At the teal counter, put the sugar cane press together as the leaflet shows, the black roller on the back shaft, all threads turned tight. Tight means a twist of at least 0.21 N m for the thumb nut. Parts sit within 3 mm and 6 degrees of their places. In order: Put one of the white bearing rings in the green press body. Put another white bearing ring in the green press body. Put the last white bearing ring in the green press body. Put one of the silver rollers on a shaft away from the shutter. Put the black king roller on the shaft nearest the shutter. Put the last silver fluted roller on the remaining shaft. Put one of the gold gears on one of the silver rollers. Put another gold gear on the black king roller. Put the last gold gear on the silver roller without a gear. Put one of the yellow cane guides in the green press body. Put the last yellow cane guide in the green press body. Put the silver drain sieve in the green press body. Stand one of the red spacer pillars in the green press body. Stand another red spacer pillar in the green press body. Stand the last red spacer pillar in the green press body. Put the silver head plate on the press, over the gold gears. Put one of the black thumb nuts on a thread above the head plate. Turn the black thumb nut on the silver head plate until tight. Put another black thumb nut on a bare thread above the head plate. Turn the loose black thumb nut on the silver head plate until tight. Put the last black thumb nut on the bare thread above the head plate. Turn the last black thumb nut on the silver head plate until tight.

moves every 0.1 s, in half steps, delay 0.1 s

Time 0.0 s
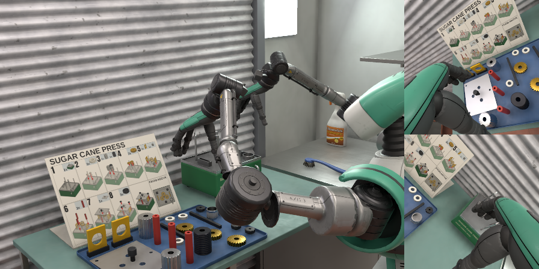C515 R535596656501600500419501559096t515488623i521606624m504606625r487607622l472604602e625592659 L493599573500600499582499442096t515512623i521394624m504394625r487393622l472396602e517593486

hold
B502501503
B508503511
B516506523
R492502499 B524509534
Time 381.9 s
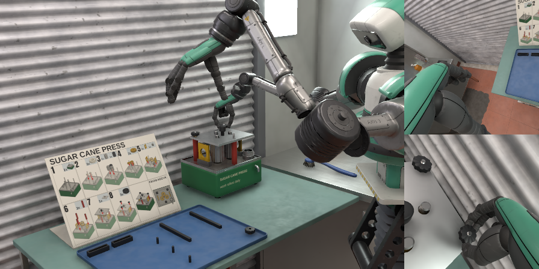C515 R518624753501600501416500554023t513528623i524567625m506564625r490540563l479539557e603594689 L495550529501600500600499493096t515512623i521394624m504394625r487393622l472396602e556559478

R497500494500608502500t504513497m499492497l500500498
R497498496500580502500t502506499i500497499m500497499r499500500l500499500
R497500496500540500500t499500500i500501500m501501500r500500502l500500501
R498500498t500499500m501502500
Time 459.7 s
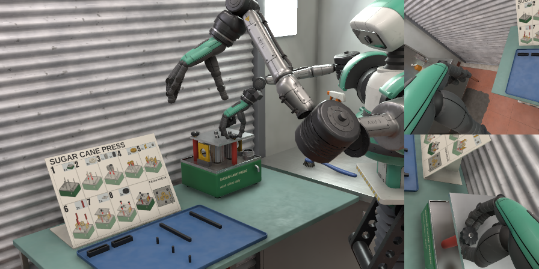C515 R525624713500600501401500484033t513522624i524570625m507570625r490543556l478541551e628561700 L495550529501600500600499493096t515512623i521394624m504394625r487393622l472396602e556559478

R498500502500394500500t500500499
R498500500500408500500t502504501i500497501m499496501r500498510l501498508
R500500498498448500500t502503501m500496500
Rt501503501i500496500m500495500
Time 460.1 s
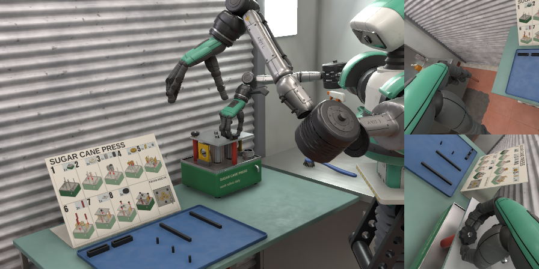C515 R525624713499600501429500429030t514523624i524568625m506568625r490541561l479540555e615570699 L495550529501600500600499493096t515512623i521394624m504394625r487393622l472396602e556559478

Rt500499500i500494500m500495500
Ri500494500m500495500
Rt501506499i499497499m500498499
Rt503521495i498493497m499493496r500500498l500500498
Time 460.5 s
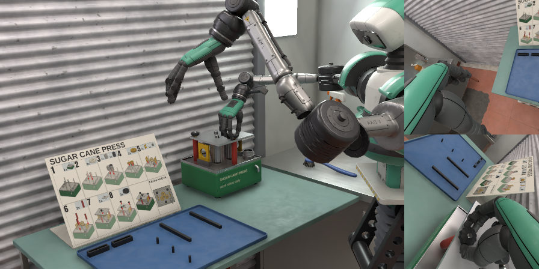C515 R525624713499600500431500427027t514522624i524564626m506563626r490541566l479539559e614570699 L495550529501600500600499493096t515512623i521394624m504394625r487393622l472396602e556559478

Rt504532490i498487495m499488494r500500497
R500500502502506500500t504534487i498484494m499485493l501500497
R500500500502518500500t504533488i498482494m500484493r500500497
R500500500500526500500r500500497l501500498
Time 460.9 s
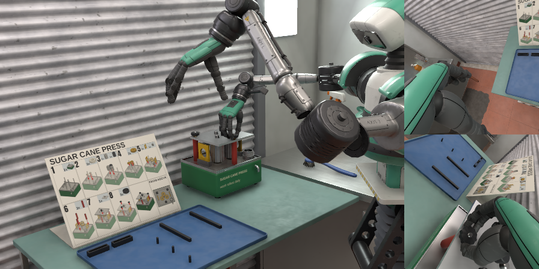C515 R525624713500600501429501429023t514526624i525565625m506563625r490541563l479539557e616569699 L495550529501600500600499493096t515512623i521394624m504394625r487393622l472396602e556559478

R500500500500530500500l500500498
R500500500500530500500t507533487i496484494r500500497l500500498
R500500500500530500500
R500500502500530500500t510533487m498483492r500501497l500501498
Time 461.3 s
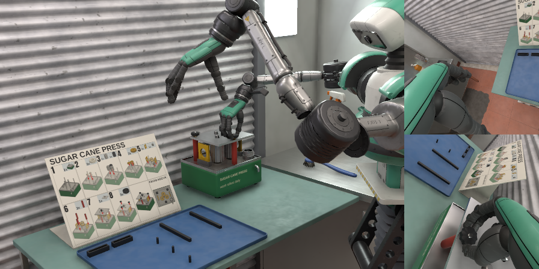C515 R525624713500600501416501445022t510526624i525563625m507564625r490540560l479540554e621566700 L495550529501600500600499493096t515512623i521394624m504394625r487393622l472396602e556559478

R500500502500530500500
R500500502500532500500t513533488m498482492r500501498l500501498
R500500500500532500500
R500498500500524500500t515532487r499501499l500501499
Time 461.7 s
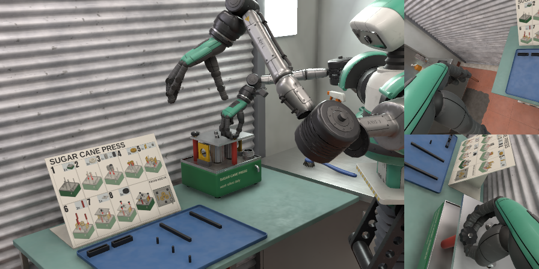C515 R525624713500600501407500464021t508527623i525563625m507563625r490541557l479541552e626563700 L495550529501600500600499493096t515512623i521394624m504394625r487393622l472396602e556559478

R502498500500514500500
Rt518533487l500501499
Ri496484494r500501499
hold
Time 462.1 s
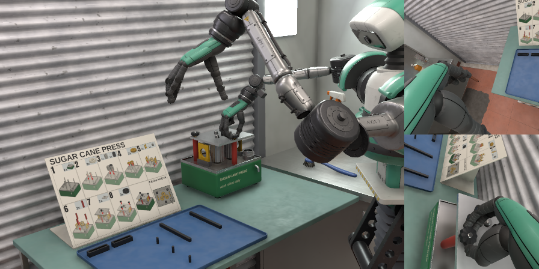C515 R525624713500600501404500471021t507527623i525563625m507563625r490542557l478542551e627562700 L494550529501600500600499493096t515512623i521394624m504394625r487393622l472396602e556559478

Rt514525492i497488496m498487494
Rt505509499i499496499m499495499
Rt500499500i500501500m500501500r500499501
Rt500499500i500501500
Rt501499500i500502500m501502500
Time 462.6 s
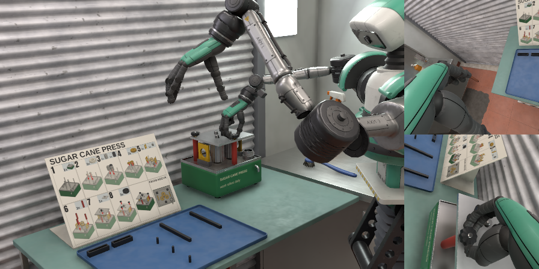C515 R525624713500600501404500471024t506526623i525564625m506565625r490542556l478542551e627562700 L495550529501600500600499493096t515512623i521394624m504394625r487393622l472396602e556559478

Rt501498500i500502500m501502500
Rt503495500i500506500m500506500r500500501l500499501
Rt506492501i499509500m500509500r500500503l500498504
Rt506495501i499507500m499509500r500499503l501497504
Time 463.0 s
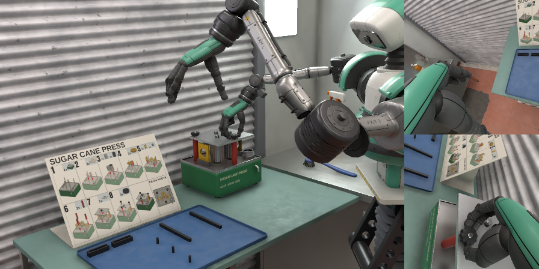C515 R525624713500600501404500472035t509521624i525570625m507571625r490542558l478541552e627562700 L495550529501600500600499493096t515512623i521394624m504394625r487393622l472396602e556559478

Rt505498501i499503500m499504500r500499507l501499505
Rt503501500m499500500
R500498500l500500503
Rt501501500m500499500r500500502
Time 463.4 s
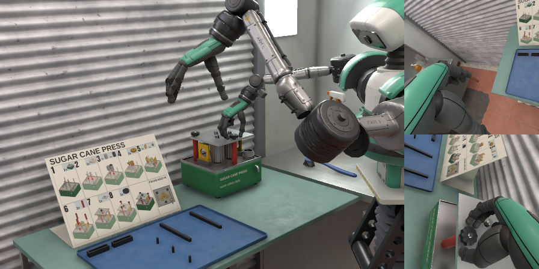C515 R525624713500600501404500472040t514519624i524574625m506574625r490540564l479540557e627562700 L495550529501600500600499493096t515512623i521394624m504394625r487393622l472396602e556559478

R500496500r500500502l500500502
R500494500
R500478500
R502458498t501499500i500501500m500501500
